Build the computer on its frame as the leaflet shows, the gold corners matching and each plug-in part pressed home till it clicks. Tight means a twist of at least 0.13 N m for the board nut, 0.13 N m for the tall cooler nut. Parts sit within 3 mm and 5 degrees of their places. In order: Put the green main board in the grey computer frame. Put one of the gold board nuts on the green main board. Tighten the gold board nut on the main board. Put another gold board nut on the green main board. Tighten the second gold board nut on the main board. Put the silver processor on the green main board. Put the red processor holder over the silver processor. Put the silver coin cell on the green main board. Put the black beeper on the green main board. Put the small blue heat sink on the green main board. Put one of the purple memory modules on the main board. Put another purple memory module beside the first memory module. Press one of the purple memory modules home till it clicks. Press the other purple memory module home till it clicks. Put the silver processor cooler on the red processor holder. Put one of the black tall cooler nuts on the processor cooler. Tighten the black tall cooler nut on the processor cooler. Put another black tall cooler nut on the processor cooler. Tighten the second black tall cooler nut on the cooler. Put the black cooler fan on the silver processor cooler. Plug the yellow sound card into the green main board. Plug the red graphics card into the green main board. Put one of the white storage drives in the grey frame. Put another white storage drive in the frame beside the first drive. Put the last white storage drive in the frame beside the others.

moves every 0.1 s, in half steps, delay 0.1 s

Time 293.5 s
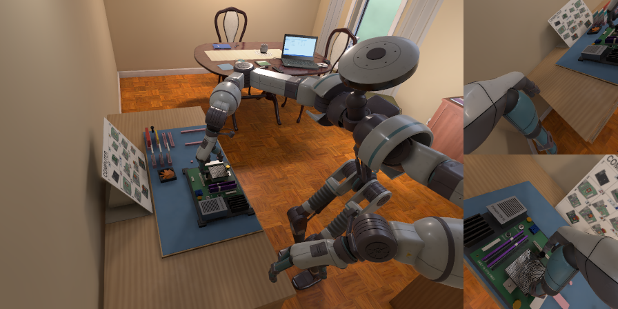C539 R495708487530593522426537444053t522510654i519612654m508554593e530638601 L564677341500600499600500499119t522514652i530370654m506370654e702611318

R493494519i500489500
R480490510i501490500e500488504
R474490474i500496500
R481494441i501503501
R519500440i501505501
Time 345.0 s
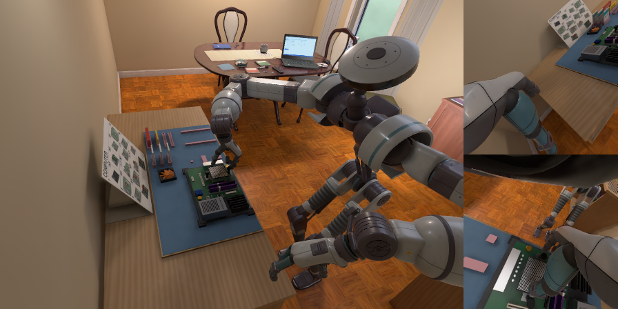C539 R508708487464593494591537517054t522509654i522613654m509555592e524650589 L565676341500600499600500500119t522514652i530370654m506370654e702611318

R490502480i497489500
R491498482i500488500
R502492477
R517488486i501491501
R539490520i501501501
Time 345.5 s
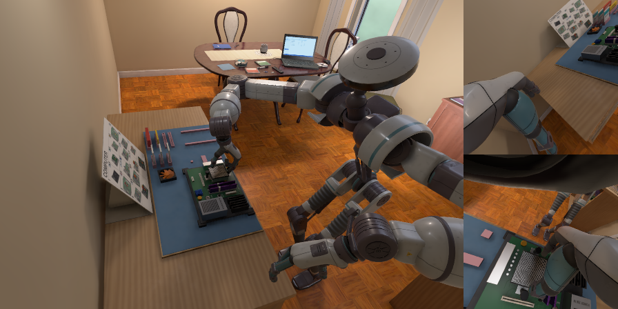C539 R509707482463593494592537516048t522509653i521601654m509555592e522651585 L565677341500600499600500500119t522514652i530370654m506370654e702611318

R536494553i501505501
R497500566i501505500
R462506548
R458512508e499498498
R476514477e486500478
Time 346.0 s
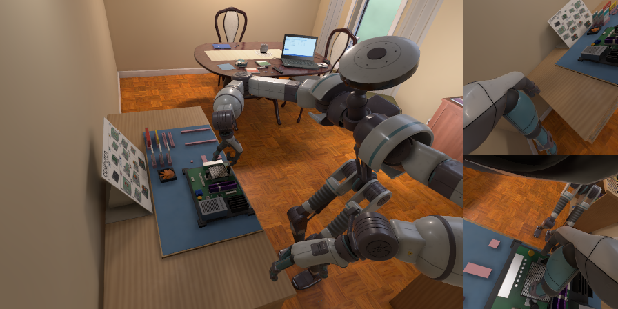C539 R507708493463593493591537515050t522509654i522606655m509555592e528649595 L565676341500600499600500500119t522514652i530370654m506370654e702611318

R496508472
R506500480
R509500480
R505500478
R500500474i496496500
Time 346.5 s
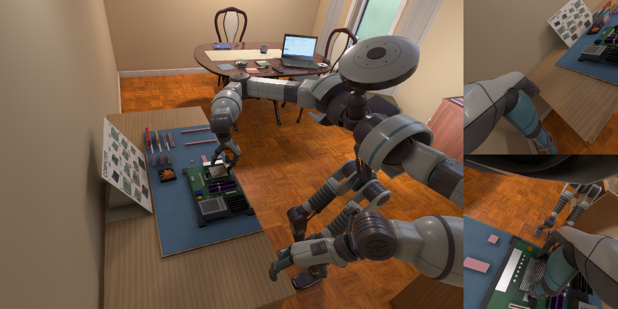C539 R508708489464593494591537517053t522509654i524611655m509555592e525650590 L565676341500600499600500500119t522514652i530370654m506370654e702611318

R494500476i496493500
R489502479i497490500
R487502487i499489501
R491500494i500489501
Ri501490500
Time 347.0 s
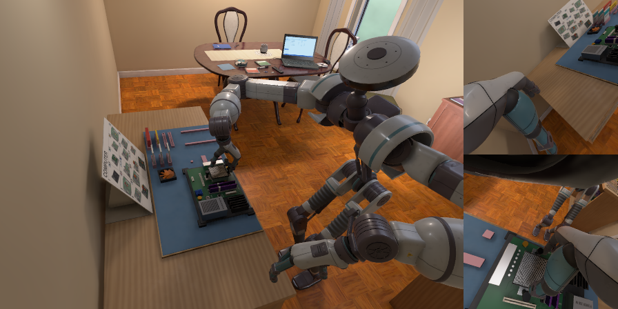C539 R507709484464593494592537516051t521509653i520608655m509555592e523651586 L565677341500600499600500500119t522514652i530370654m506370654e702611318

hold
hold
hold
R506494491i501496500
R516488485
